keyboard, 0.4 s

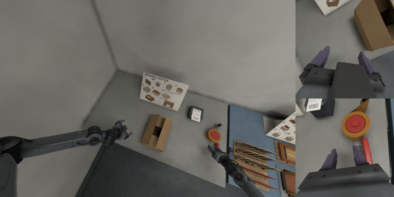R 524 947 37, 0 78 62, 99 10 -13, 50. L -153 784 164, 25 87 43, 56 23 -79, 94. Base. Head 0 63. Camera 1034, 0 89 45, 100 0 0

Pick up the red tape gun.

R> d58 f9 s29 k2 e3 l5
